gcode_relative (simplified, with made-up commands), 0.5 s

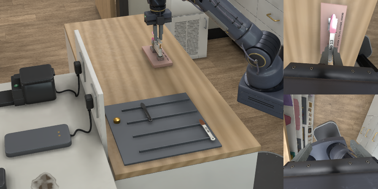R 252 -170 281, 0 0 -100, -31 -95 0, 110. L 561 209 114, -1 0 -100, -55 -84 0, 11. Base. Camera -666 1672 1000, 57 -63 -53, -75 -66 -2

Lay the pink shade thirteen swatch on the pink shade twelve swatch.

T2 G91 G1 X4.1 Y-4.3 Z-5.6 A0.0 B0.0 C0.0 S8.2
